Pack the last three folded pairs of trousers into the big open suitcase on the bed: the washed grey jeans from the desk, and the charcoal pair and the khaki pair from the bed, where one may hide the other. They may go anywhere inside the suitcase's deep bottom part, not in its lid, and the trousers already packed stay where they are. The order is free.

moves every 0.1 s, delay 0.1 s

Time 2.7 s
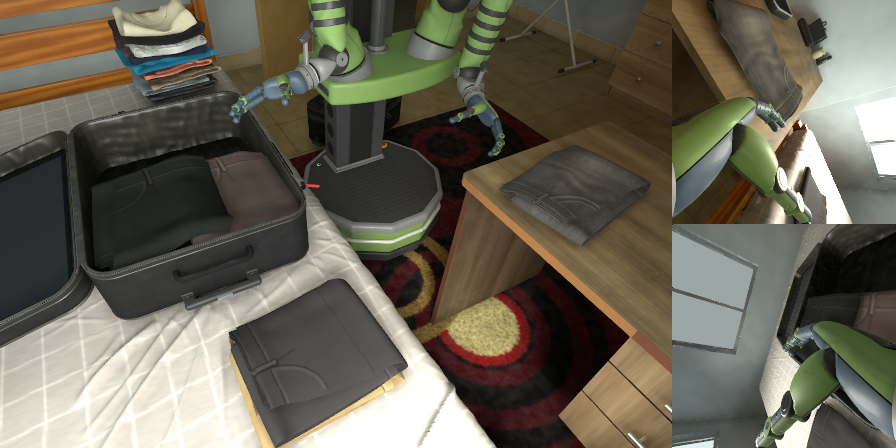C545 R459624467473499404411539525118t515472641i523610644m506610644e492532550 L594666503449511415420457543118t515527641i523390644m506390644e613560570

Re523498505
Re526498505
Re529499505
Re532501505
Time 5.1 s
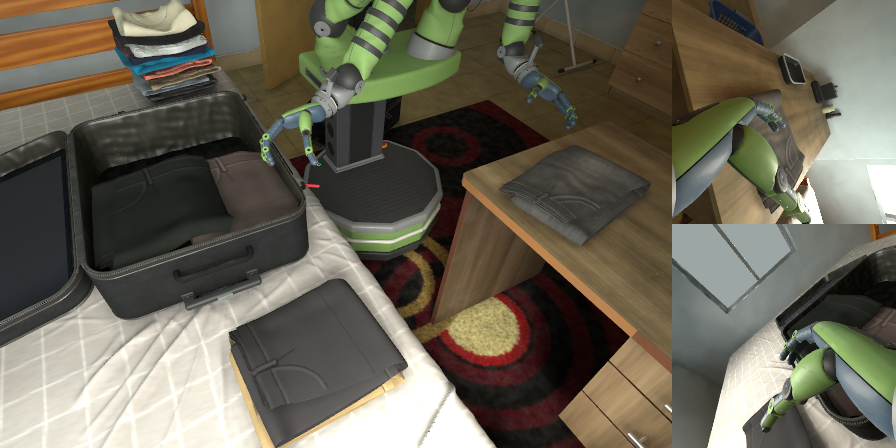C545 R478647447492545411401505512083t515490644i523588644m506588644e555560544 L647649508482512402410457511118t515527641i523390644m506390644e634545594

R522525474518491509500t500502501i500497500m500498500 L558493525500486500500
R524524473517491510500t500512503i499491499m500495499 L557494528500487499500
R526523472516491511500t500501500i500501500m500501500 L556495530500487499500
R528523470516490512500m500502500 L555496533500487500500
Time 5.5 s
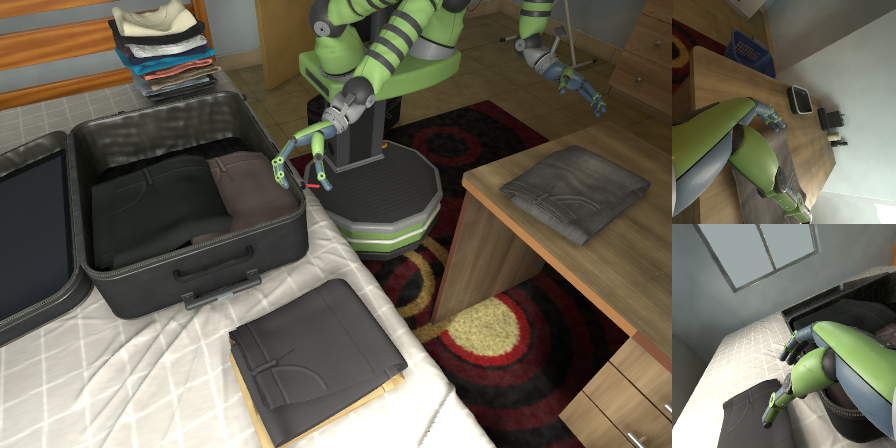C545 R486657437495563423400491500072t515497645i523583643m506585643e569579542 L670646517499512401410458496118t515527641i523390644m506390644e639543601

R529523469515490512500 L553496535499486500500e511495520
R530523467514490513500 L551497538499486500500e510496519
R531523466512490514500 L549498540500487500500e509496518
R533522465511489515500e507555495 L548499542500487500500e510497519
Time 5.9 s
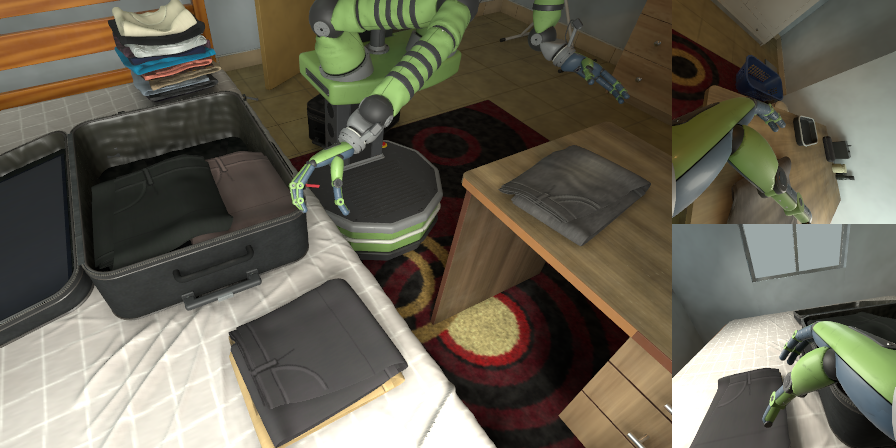C545 R497666426492576436404477484080t515494644i523589644m506588644e579607541 L690645530515511402412457481118t515527641i523390644m506390644e644542607

R533520465510489515500 L547500543500487500500
R534519464510488515500 L545500543500487499500
R535520463510489515500 L543500542500488500500
R534525463509489516500 L536500537500489500500
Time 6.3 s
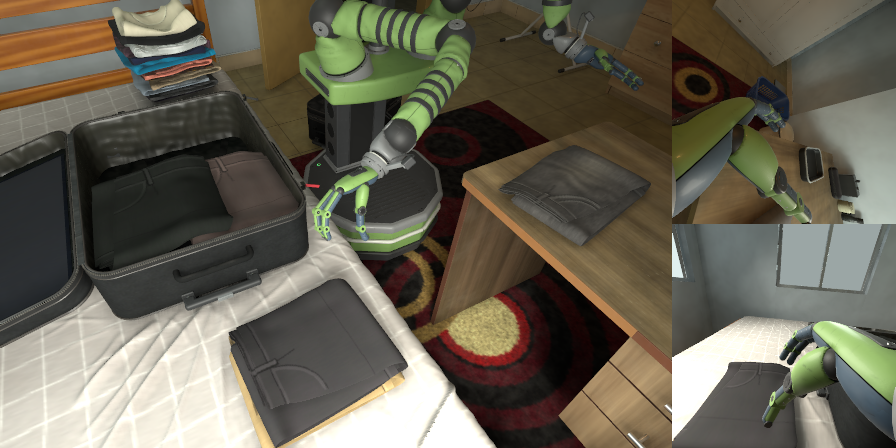C545 R510674413485582445413462467080t515493644i523589644m506588644e578624538 L709645546531511406416458467118t515527641i523390644m506390644e649542613

R533532464509490516500 L527500528500492500500
R527543470508493516500 L516501517500495500500
R520553478507497514500 L507501508
R512562487505500512500
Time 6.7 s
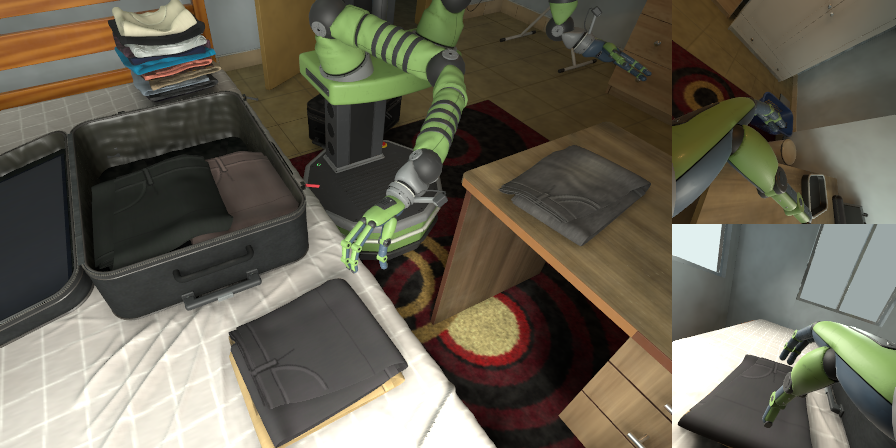C545 R520686401473584453427451453080t515493644i523589644m506588644e571644533 L719644555539511409419457460118t515527641i523390644m506390644e651543616

R505564493504503510500 L499500501
R501559497502504508500e473534487
R499549499501503505500e479518487
R499538499501502503500e483508488
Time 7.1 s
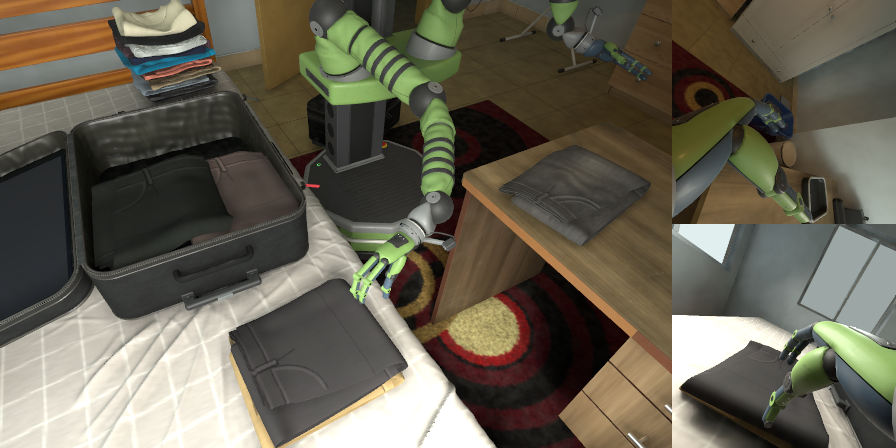C545 R522710399460582459432443454080t515493644i523589644m506588644e562659528 L719644556540511409419457459118t515527641i523390644m506390644e651542616

R498532499e485507489
R497529499e487505490
R497526499e488504492
R498518499e492502494
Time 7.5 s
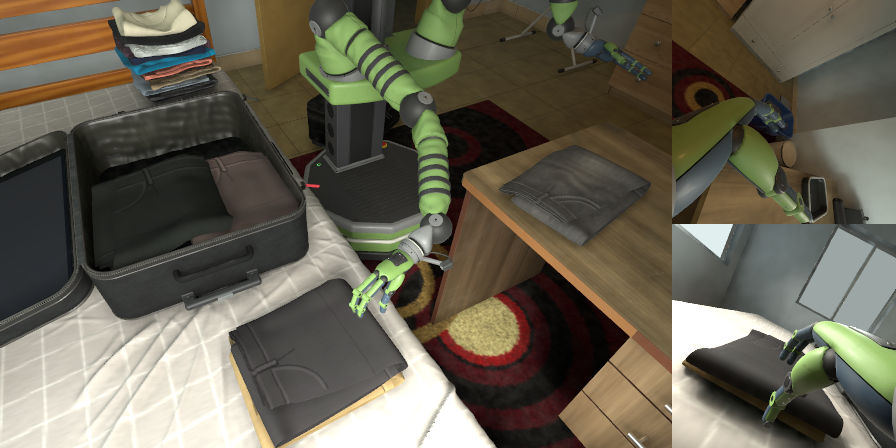C545 R521720398459582460432443454080t515493644i523589644m506588644e556661525 L719644556540511409419457459118t515527641i523390644m506390644e651543616

R499510500e496500497
hold
hold
hold
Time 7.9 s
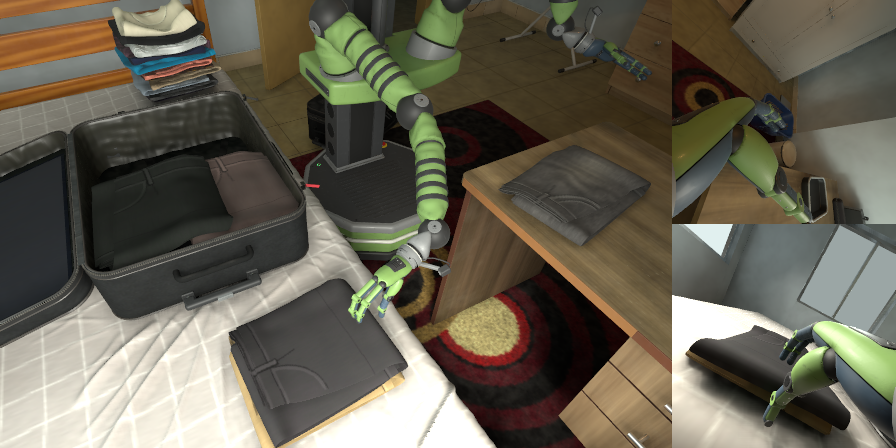C545 R521723398459582460432443454079t515495644i523589644m506588644e555661524 L719644556540511409419457460118t515527641i523390644m506390644e651543616

hold
Rt501497499
hold
L498500501
hold
Rt501496499
hold
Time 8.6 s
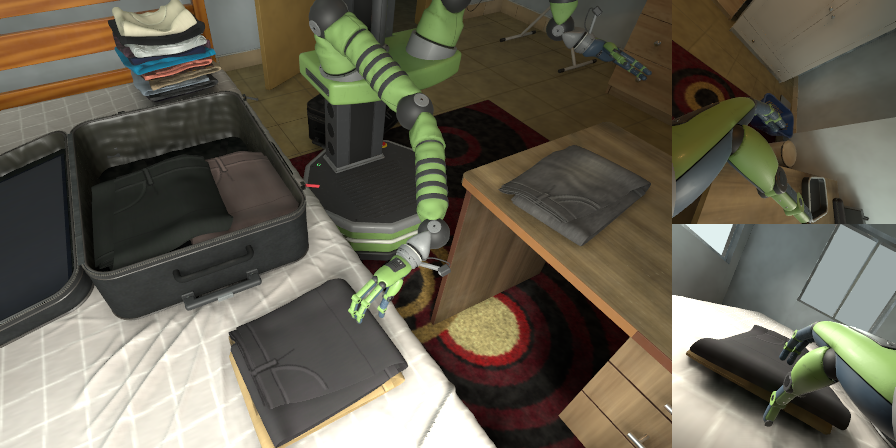C545 R521723398460582460432444453079t515494644i523589644m506588644e555661524 L719644556540511409419457460118t515527641i523390644m506390644e651543616

hold
R491502497t501496499
R483500492
R476500488t501497499e485504491
R474500487499500501500 L499500500
R475500488t500501500
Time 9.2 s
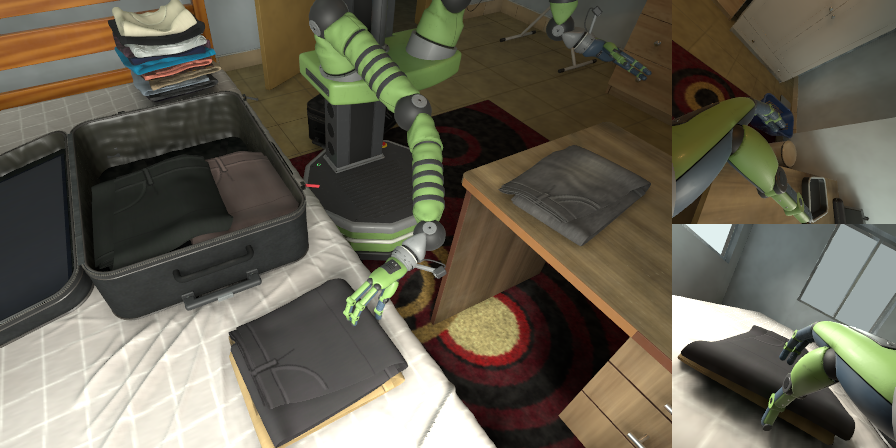C545 R516722395459582460432444453083t516490643i523589644m506588644e551662521 L719645556540511409419457459118t515527641i523390644m506390644e651542616

R479501489
R485501493t499502500
Rt499503501
hold
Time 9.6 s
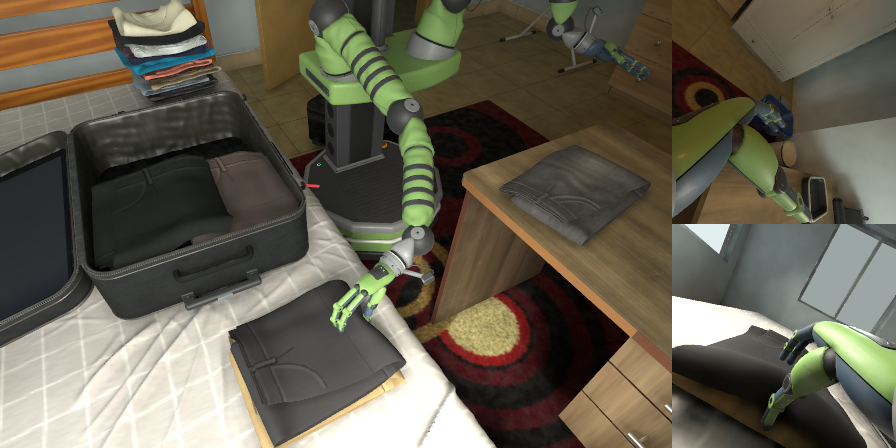C545 R510722392460582460432444453083t516490643i523589644m506588644e548662518 L719644556540511409419457460118t515527641i523390644m506390644e651542616

Rt499504501i500497500m500497500
Rt499506501i500495500m500495500
R497502500i500495500m500495500
Rt499501500i500495500m500495500
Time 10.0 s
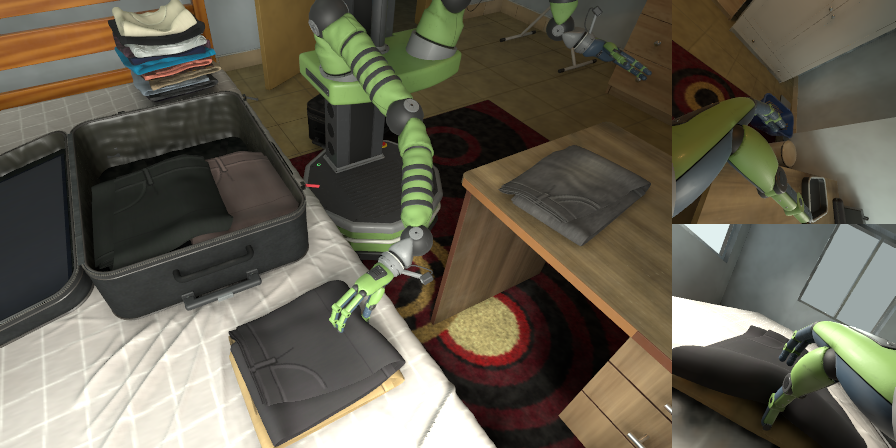C545 R510722391460582460432444453076t516492643i523584644m506584644e548662518 L719644556540511409419457460118t515527641i523390644m506390644e651542616

Ri500495500m500495500
Ri500495500m500495500
R497502500i500495500m500495500
Ri500495500m500495500
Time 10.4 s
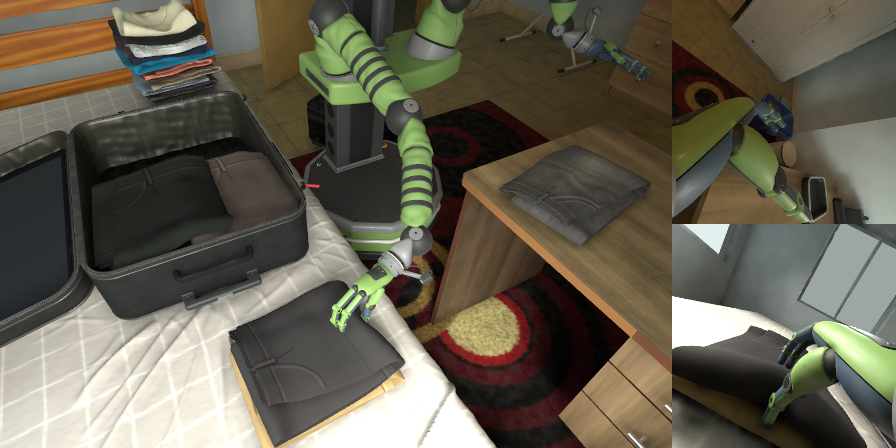C545 R510722391460582459432443454072t516491643i523578644m506578644e547662518 L719644556540511409419457460118t515527641i523390644m506390644e651542616

Ri500495500m500495500
Ri500495500m500495500
Ri500495500m500495500
Ri500495500m500495500
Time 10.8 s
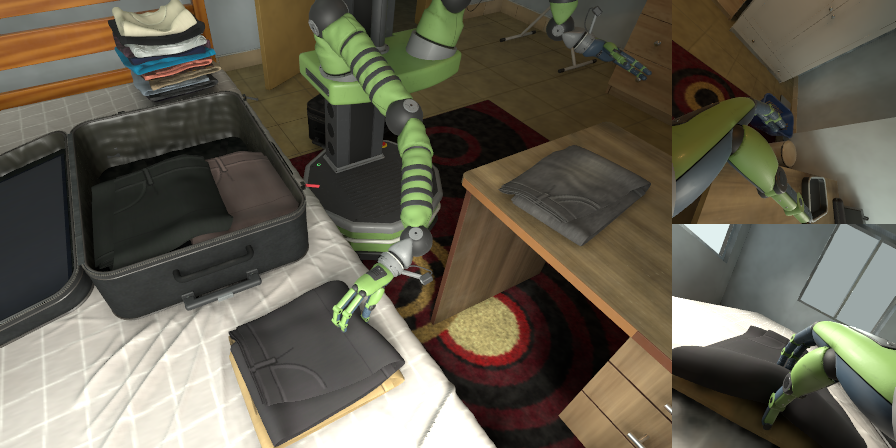C545 R510722391460582459432443453065t516491643i523572644m506571644e547662518 L719644556540511409419457459118t515527641i523390644m506390644e651542616

Ri500495500m500495500
Ri500495500m500495500
Ri500495500m500495500
Ri500495500m500495500
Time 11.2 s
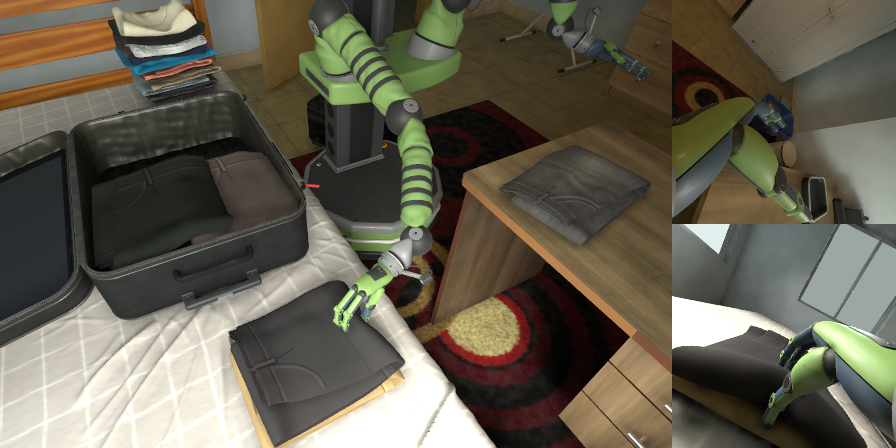C545 R510722391460582459432443453059t516491643i523565644m506565644e547662518 L719644556540511409419457459118t515527641i523390644m506390644e651542616

Ri500495500m500495500
Ri500495500m500495500
Ri500494500m500495500
Ri500494500m500495500
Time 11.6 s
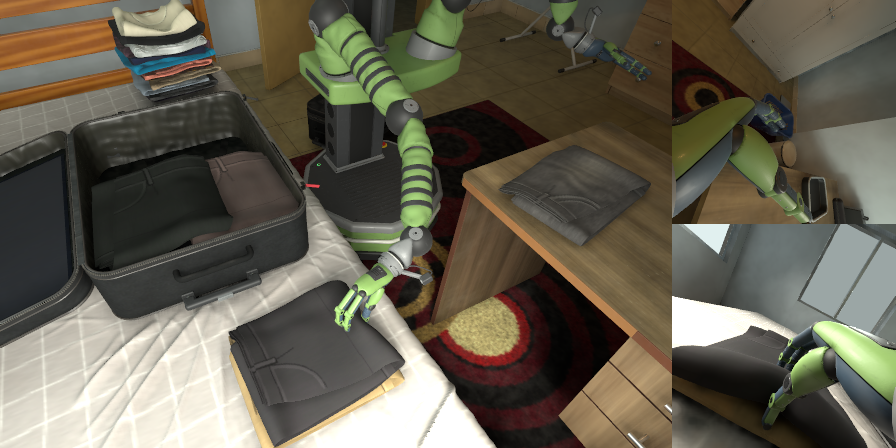C545 R510722391460582459432443454053t516491643i523560644m506559644e547662518 L719644556540511409419457459118t515527641i523390644m506390644e651542616

Ri500494500m500495500
Ri500493499m500494499
Ri500492499m500494499
Ri500492499m500494499
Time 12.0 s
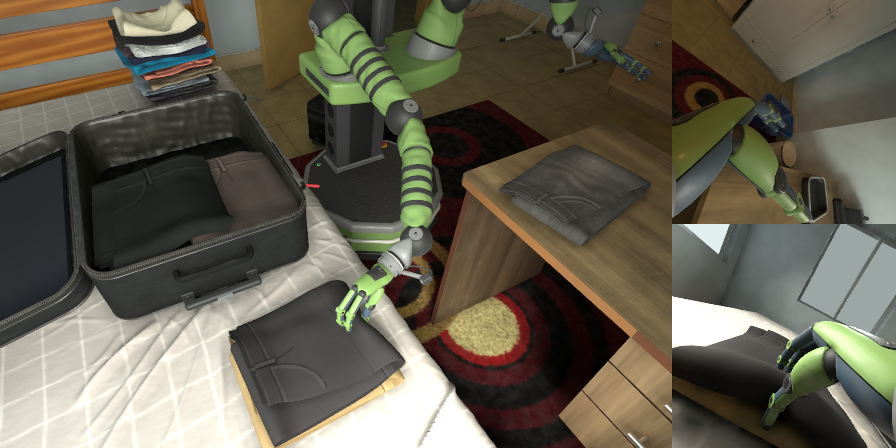C545 R510722391459582459432443454049t516490643i524554645m506554644e547662518 L719644556540511409419457460118t515527641i523390644m506390644e651542616

Ri499492499m500495500
Ri499497499m500494500
Rm500494499
Rm500493498
Rt499506502i499493497m500496498
Rt499517505i497486494m500493496
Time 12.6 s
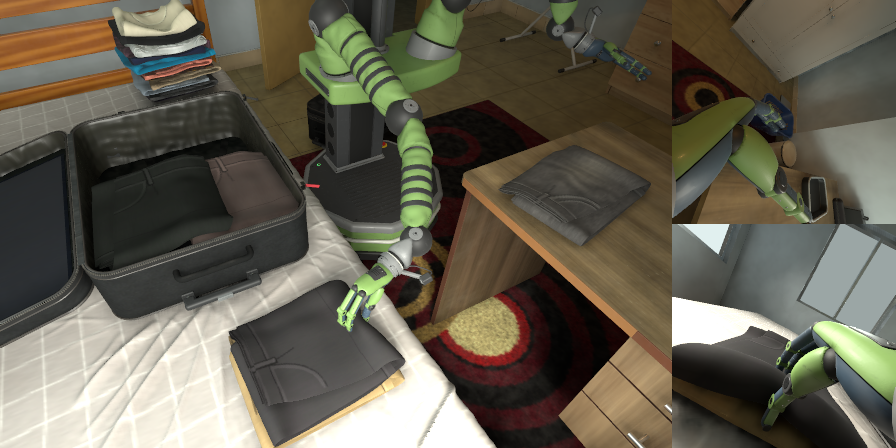C545 R510722391459582459432443454045t516490643i524551645m506549645e547662518 L719644556540511409419457460118t515527641i523390644m506390644e651542616

Rt500529506i496480491m499490494
Rt500532505i495481490m499490494
Rt500528504i496484492
Rt499526502i496481491m500489495
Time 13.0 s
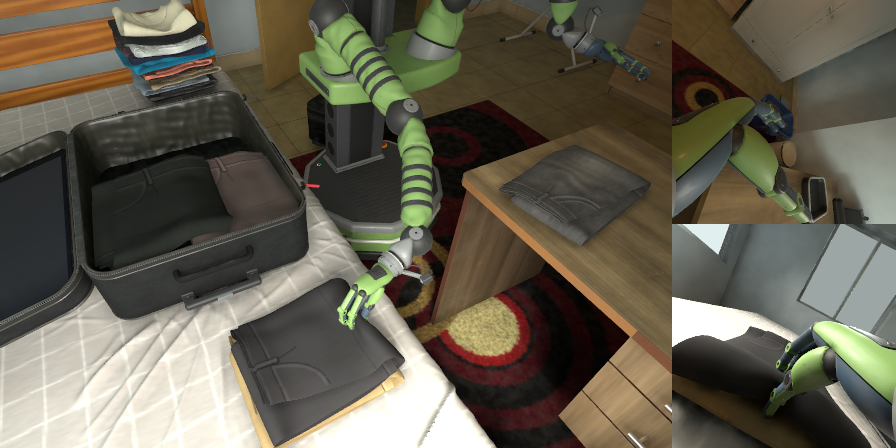C545 R509722391459582459432443454019t518509648i521543641m506544641e547662518 L719644556540511409419457460118t515527641i523390644m506390644e651542616

Rt498522501i497482493m500488497
R499504500t498523501i496482492
Rt499524501i498481491
R499505500t499526500
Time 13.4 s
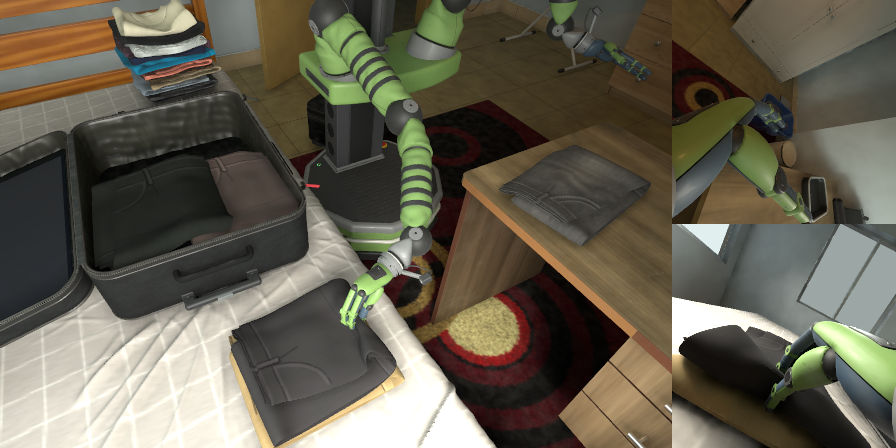C545 R509722391459581459432443454016t518509648i523540643m508540643e547662518 L719644556540511409419457460118t515527641i523390644m506390644e651542616

Ri494484491m497491495
R499506500
Rt498527501i495483490
R500506501
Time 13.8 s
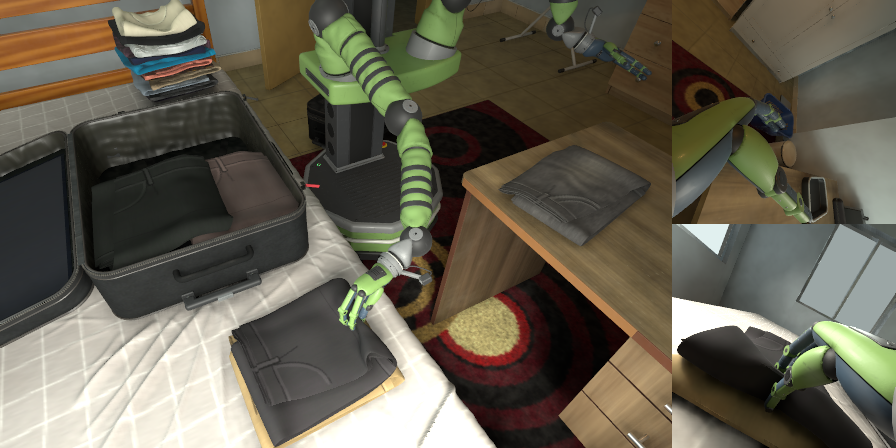C545 R509722391459581459432442454016t518509647i523540643m505541643e547662518 L719644556540511409419457460118t515527641i523390644m506390644e651543616

hold
R499506501
R499506500i495482490
R499507500
hold
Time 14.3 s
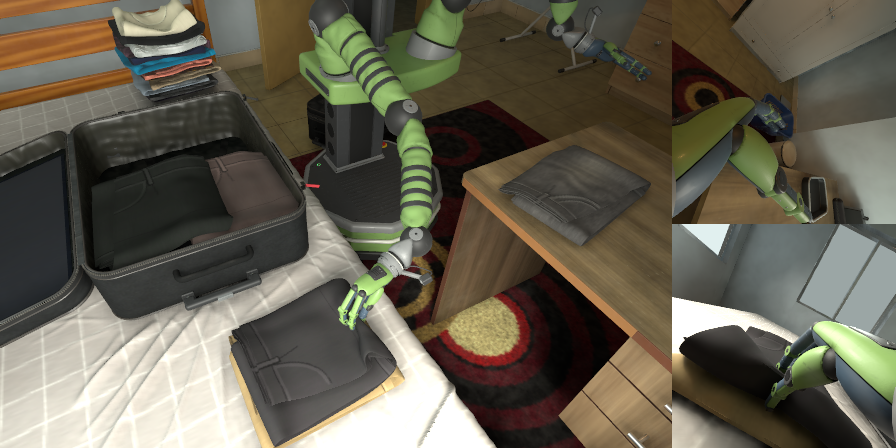C545 R510722391459581459432442454016t518510648i522541644m505541644e547663518 L719644556540511409419457460118t515527641i523390644m506390644e651543616

Rm500490494
hold
R499508500
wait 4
R498506500
R495497499
R492485497
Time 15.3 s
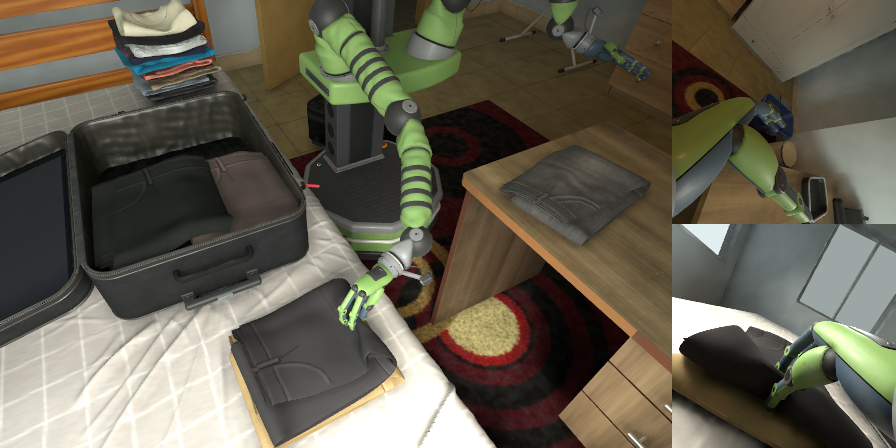C545 R509722391459581459432442454016t517510648i522541644m504541643e547662518 L719645556540511409419457460118t515527641i523390644m506390644e651543616

R488470494
R485459492
R484453492e510476497
R486454493e508477497
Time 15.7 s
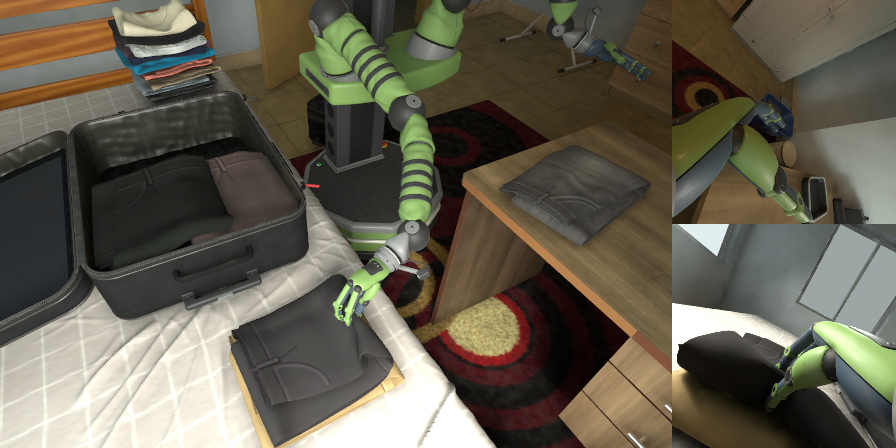C545 R505711389459582459432443454015t517510648i522540643m504540643e550655517 L719644556540511409419457459118t515527641i523390644m506390644e651542616

R489460494e506480497
R491470495
R495483498
R498492500
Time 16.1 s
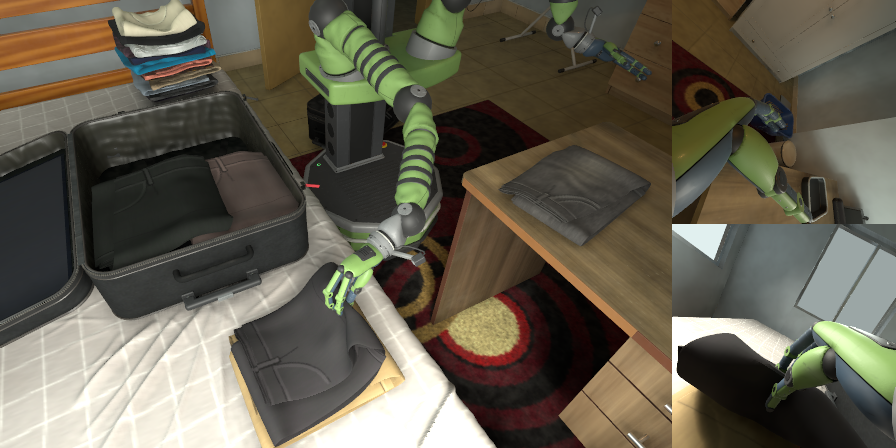C545 R501698387459582460432443454015t517510648i522540644m504540643e552650516 L719644556540511409419457460118t515527641i523390644m506390644e651542616

hold
hold
hold
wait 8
R495488498500500499500
